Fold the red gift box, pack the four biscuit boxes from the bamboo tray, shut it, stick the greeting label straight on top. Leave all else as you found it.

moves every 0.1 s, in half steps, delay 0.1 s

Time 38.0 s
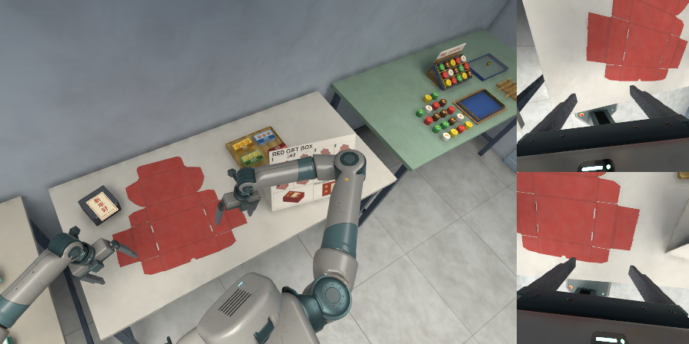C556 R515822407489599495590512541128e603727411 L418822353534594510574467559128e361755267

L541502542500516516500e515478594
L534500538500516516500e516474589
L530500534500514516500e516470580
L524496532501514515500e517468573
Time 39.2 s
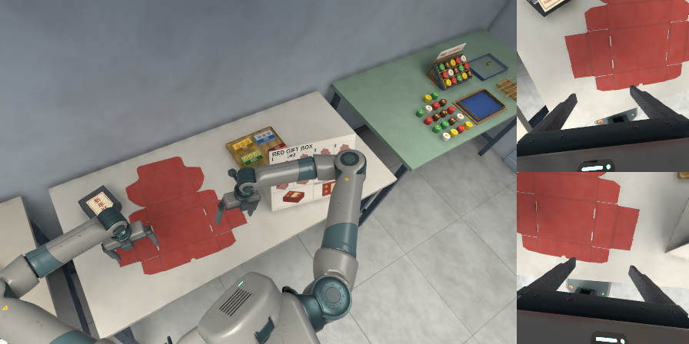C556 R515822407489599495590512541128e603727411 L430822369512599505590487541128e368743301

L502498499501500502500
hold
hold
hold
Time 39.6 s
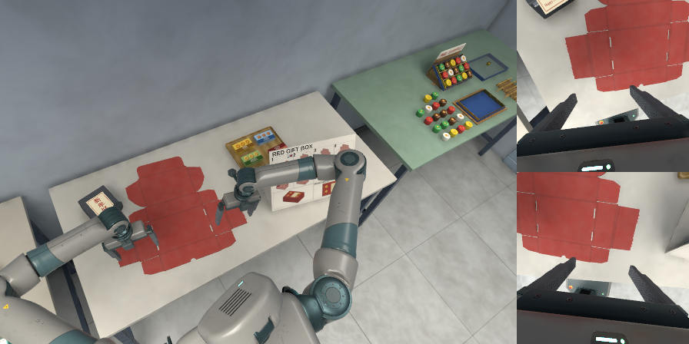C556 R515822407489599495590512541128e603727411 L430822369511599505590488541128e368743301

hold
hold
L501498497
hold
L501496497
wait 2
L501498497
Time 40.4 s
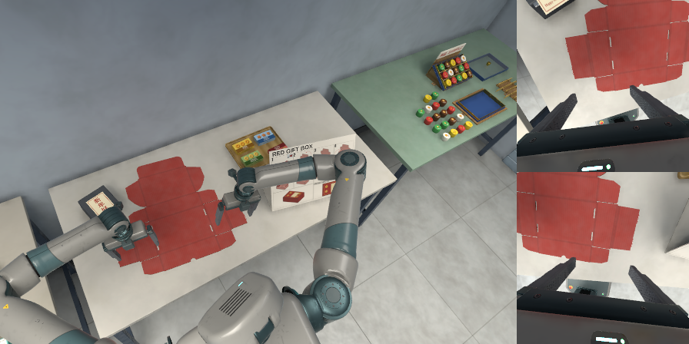C556 R515822407489599495590512541128e603727411 L430822369511599505590488541128e368743301

R501500497500500500460 L501500497500500500460
R502530499500500500460 L500530496500500500460
R504572500500500500460e486538503 L498574496500500500460e507532505
R504612500500500500460e480560504 L498612496500500500460e512554505
R505628502503500501460e477570503 L497628499500502500460
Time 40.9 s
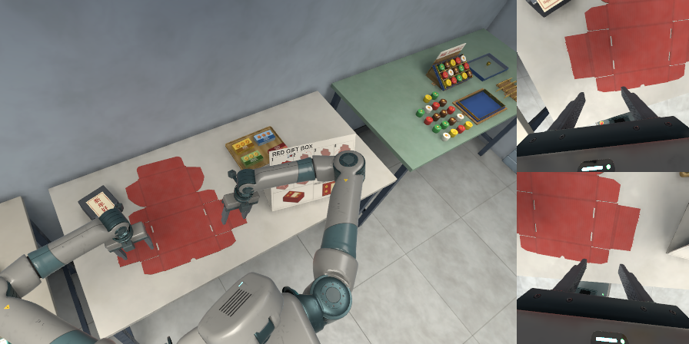C556 R515826407489599494590512541076e602730411 L430826368511599505590488541086e368745301

R503632501503500501486e476576502 L498632496500502500478
R504630498e472578499 L498630496
R501610497 L500610496
R500584496 L501584497
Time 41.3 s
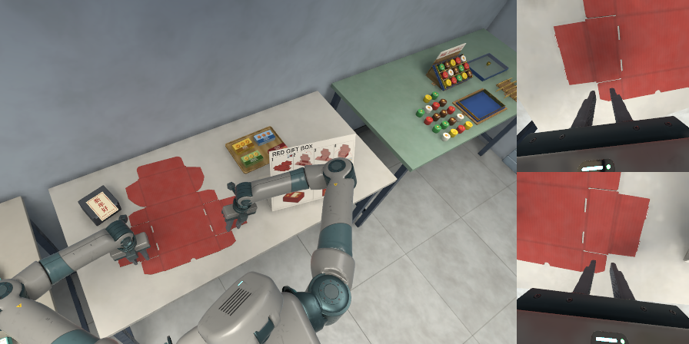C556 R516849408489599495590512541035e598742411 L429849368511599504591488541034e371756302

R499548498 L502550499
R501522497
hold
hold
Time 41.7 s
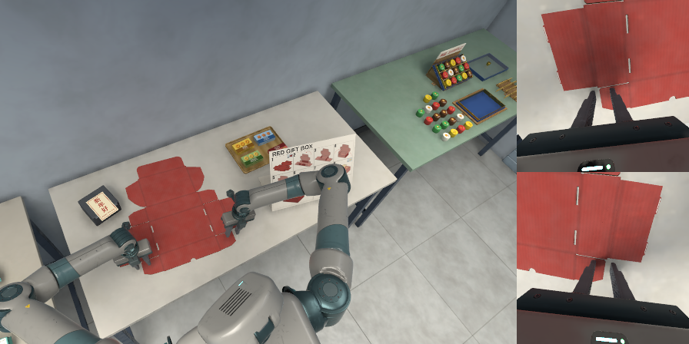C556 R515860407489599495590512541035e596749411 L429859368511599505591488541034e373762302

R493504495 L510504501
R486502491 L515502503
R481502490 L521502505
R477500487 L524502507
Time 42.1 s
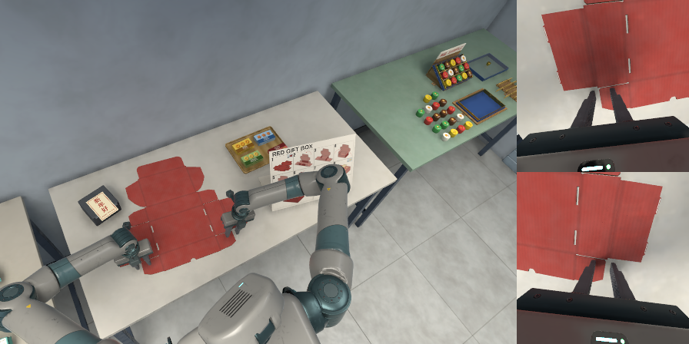C556 R515860407490599496591511541036e595749411 L430860368510599504591489541035e373762303

R480500488 L521502505
R484500491 L515500503
R490498494
R494496497 L512498501
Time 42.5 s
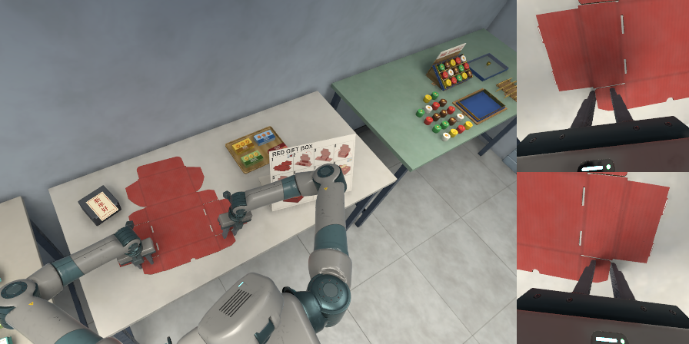C556 R512860406490599496590511541035e592749411 L432860369509599504591490541035e375763305

R494492497 L512492501
R494484497 L513484502
R493472495 L513472502
R489462492 L514462504
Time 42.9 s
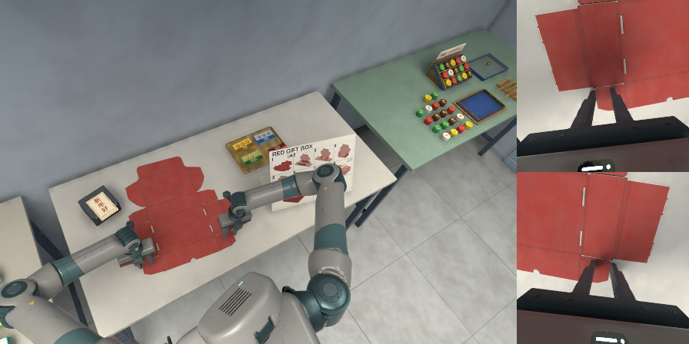C556 R512859406490599496591511541036e593749411 L432859369510599504591490541035e374763305

R483452489e494472506 L519452506
R475444486 L528444510
R464440483497500506500 L540440515502500495500
R452440478496500509500 L552442520504500491500e506478524
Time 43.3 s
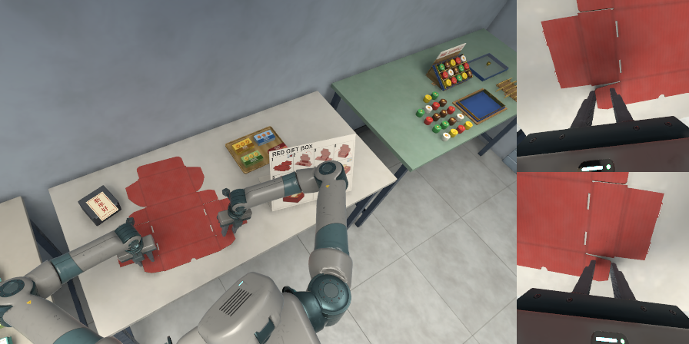C556 R511851405490599496591510541036e592743412 L434851370510599504591490541035e374759307

R439448471493500517500 L563448525507500483500
R430458467490500524500 L573458531512500475500
R424476464488500529500 L579476532512500471500
R422494465487500530500e496530497 L579496532513500470500
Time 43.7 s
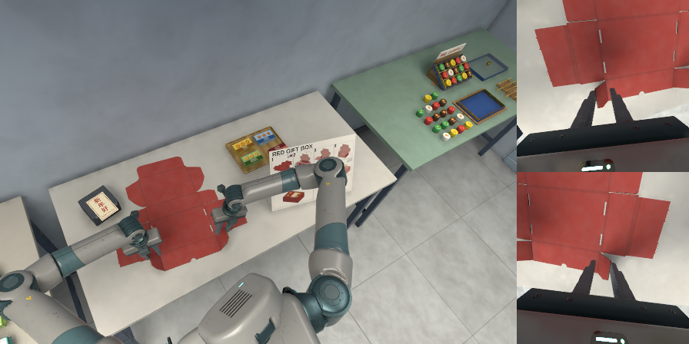C556 R503842402484599493590517540035e591741413 L442842374516599507590483541035e375756309

R427514466487500530500e495540496 L573516531513502470500
R435532472487500527500 L566532526512502471500
R449546477489500526500 L553546522511500474500
R461554482490500524500 L543554516510500476500
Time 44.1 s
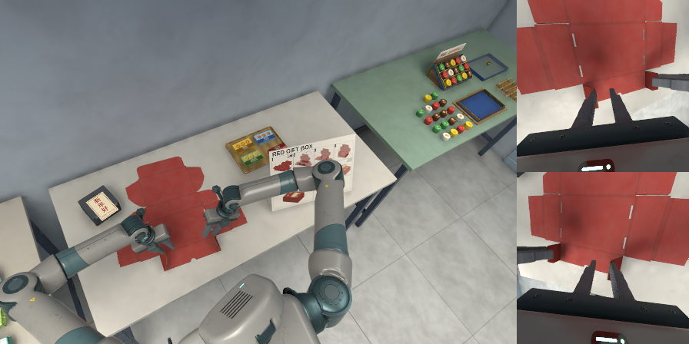C556 R490841396468594486585535538034e590746412 L455841380532594514586465538034e376761309

R468542483492500523500 L534542513511500478500
R478540485493500520500 L526538506510500481500
R484540488496500514500 L517540502
R489538492 L511538503e512524501
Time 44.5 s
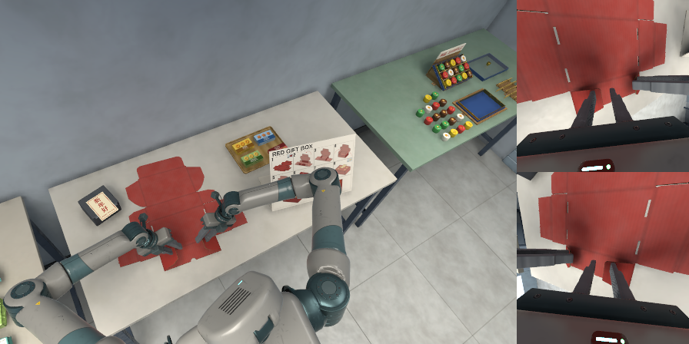C556 R484850393457588480580547536035e591756410 L461850382543588519580453536034e378770306

R494526497 L507528501
hold
hold
hold
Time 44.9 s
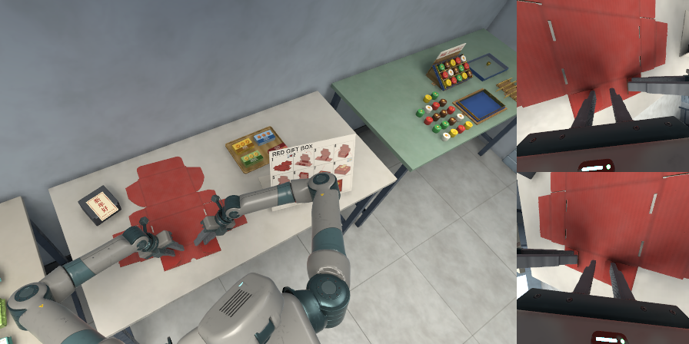C556 R483855393454587480579550536034e590760409 L462855383545587520579450536034e379773306

R508478502502500495500 L494478497497500504500
R517450507505500488500e499456512 L484450491494500510500
R533430514508500482500e498430517 L469430485493500520500
R545428516512500475500 L456426478489500526500
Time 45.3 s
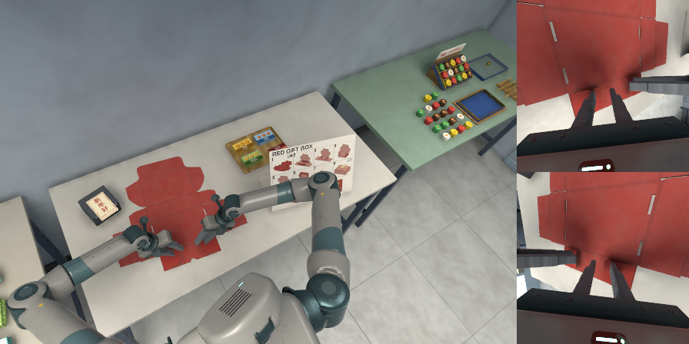C556 R484850394458589481581546536035e590754411 L460851382543589519581453537034e378768307

R562442521513500470500 L443442470487500530500
R563458532513500470500 L435458476486500528500
R530482559510500476500 L436484516490500524500
R490504587507500483500 L442504565492500518500e526476552
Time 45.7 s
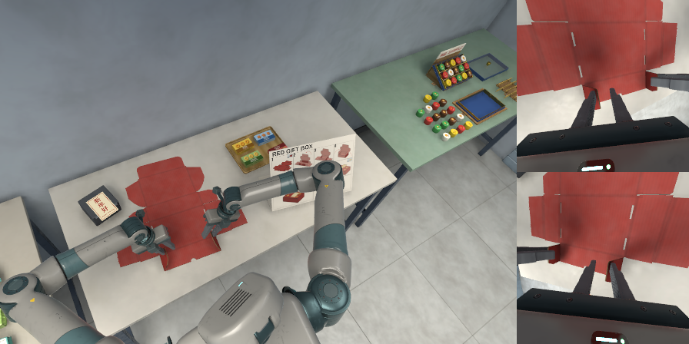C556 R494841398472595488587530539035e590743413 L451841378528595512587470539034e376759309

R476520611504500486500 L434520592493500513500e534486559
R488530625505500488500 L416530593494500510500
R511534626506500490500 L399534577496500509500
R525536623507500492500e472520499 L392534565499500510500
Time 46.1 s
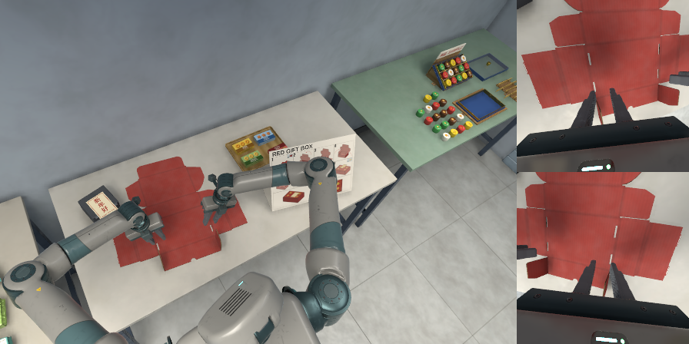C556 R491844414479597490589523540035e583744414 L440844391521597508589477540034e380757316

R530536623507500492500e463524499 L387536561499500510500
R526540624506500490500e452530496 L391540563497500511500
R517546625506500490500e435542494 L396546572497500511500
R506550617504500491500e421550488 L410550574497500511500
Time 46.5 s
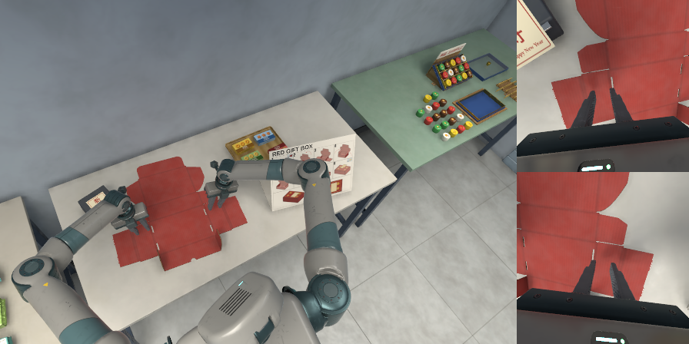C556 R495850436485599493590517541035e578747413 L422851402516598506590483541034e383759321

R503548580e428546489 L438548554
R501538540 L469538526501500506500
R503522510 L491522505
R502508499504500500500 L500508496
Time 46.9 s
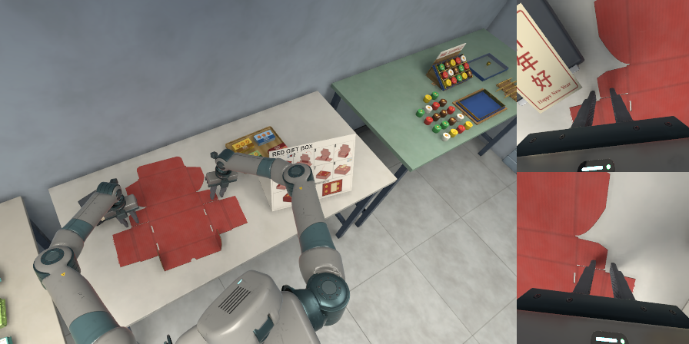C556 R495859452489599493590513541035e567755412 L409859412512599504590487541034e392763329

hold
hold
hold
R494502494 L509504500
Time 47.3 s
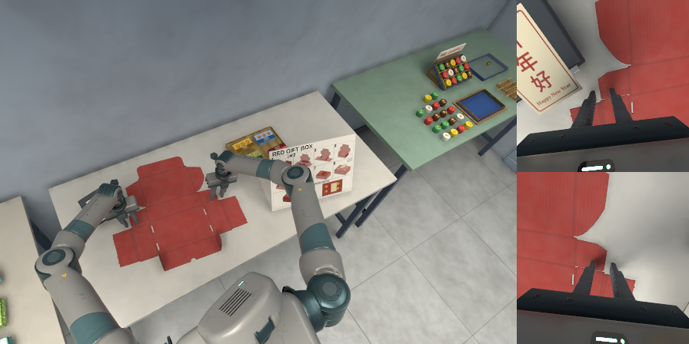C556 R495860452489599495590512541034e567755412 L409859412511599505591488540034e392763329

R486502491 L517502502
R480502488 L523502506
R477502487 L526502506
R483500489 L522502506
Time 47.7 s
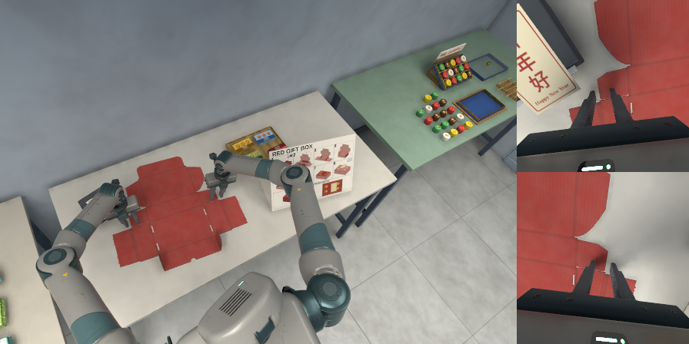C556 R494860451490599495590511541035e565755411 L410859413510599505591489541035e393763330

R486500491 L516500505
R491498491
L510498501
R494492494 L510492501
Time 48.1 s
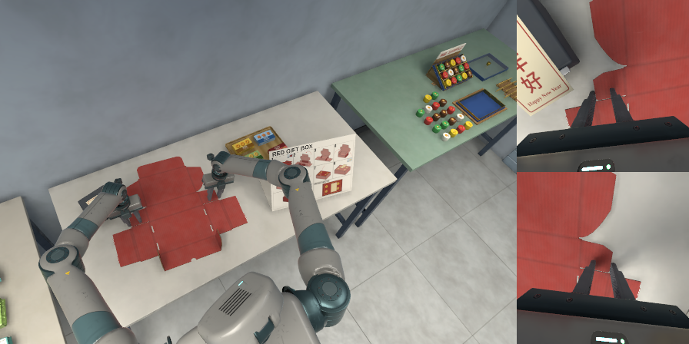C556 R493860450490599496590511541035e564755411 L412859413510599504591489541035e394763331

R493484495 L510484501
R492472493 L512472501
R489462492 L514462501
R483452489 L521452505
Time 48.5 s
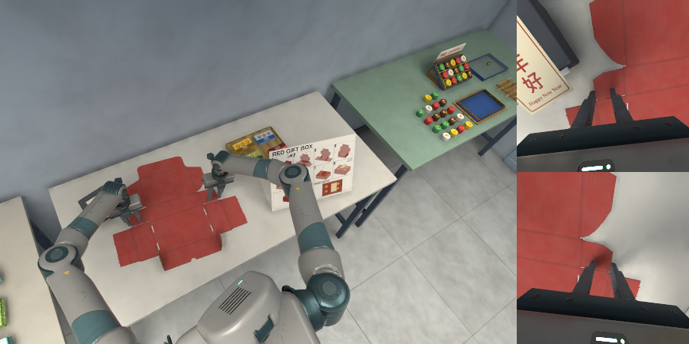C556 R492858451490599496590511541036e565754412 L412858414510599504591489541035e393762330

R476444486 L528446510
R463440481498500505500 L540442515502500495500
R453442476496500509500e484474504 L552442520504500491500
R439448471492500515500 L563448525508500485500e508486514
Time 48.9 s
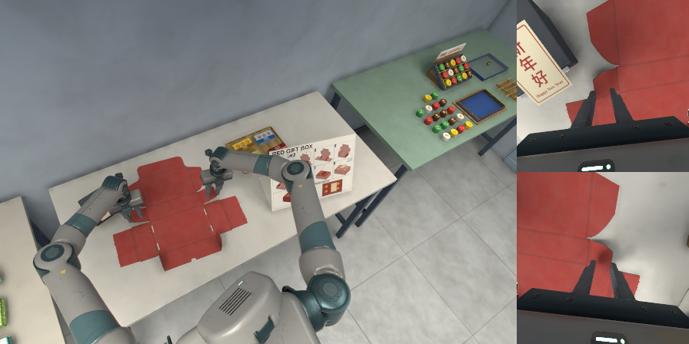C556 R490850449490599496591511541036e565749413 L415850415510599504590489541035e392758331

R429458466489500522500 L572458529511502478500e507496510
R423476462487500527500 L579476532513502473500e512510509
R421494463487500530500 L582494533513502470500
R427514466488500529500 L575514530512500471500
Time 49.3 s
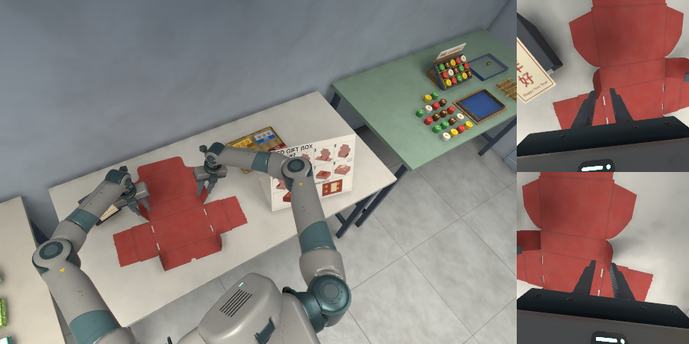C556 R480841444480598491589522540035e564746413 L425841419519598509589478540034e393756332

R435532469487500527500 L566532526512500471500
R448546476489500526500 L554546521511500474500
R462556480488500525500 L540556515510500476500
R466546484490500524500 L534546513511500478500
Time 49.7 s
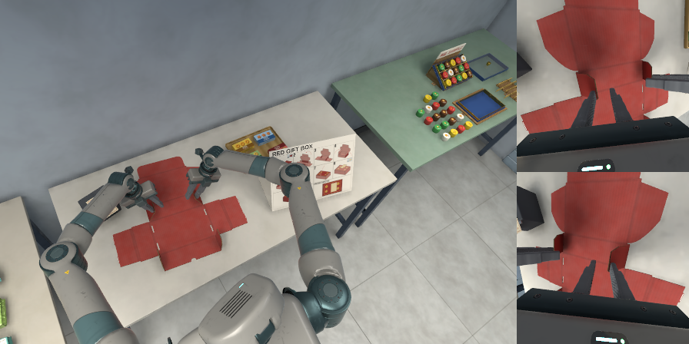C556 R467846439464592483584540538035e563757411 L437846425537592516584460538034e397765332

R478540485493500520500 L526540506508500482500
R486538487 L519540501507500487500
R491536491 L514536501
R493526495 L509528500
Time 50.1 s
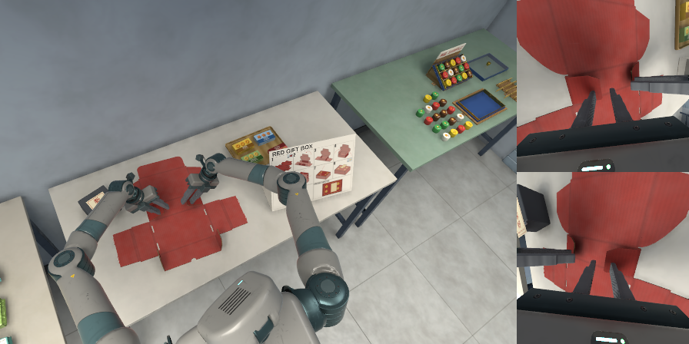C556 R464852437455587479579549536035e563764409 L441852427545587520579451536034e399771331

R496514497
hold
hold
R507478501502500495540e501474506 L495478496496500505540
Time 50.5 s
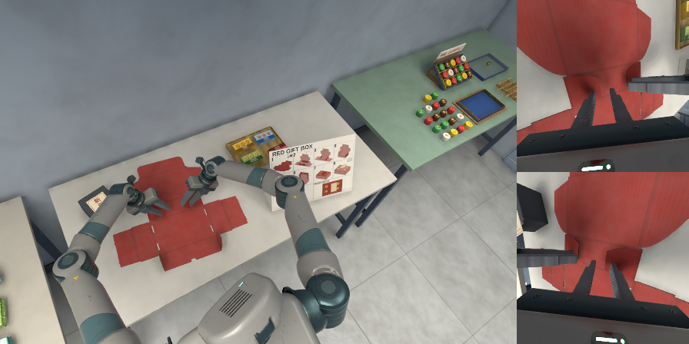C556 R463855437455587480579550536034e561766408 L442855427546587521579450535034e400773331

R517450507503500489540 L484450491494500510540
R540434515509500479535 L463434481491500521538
R546428518512500475500 L455426476489500526500e473428508
R560440522514500472500 L444438469488500529500e477428512
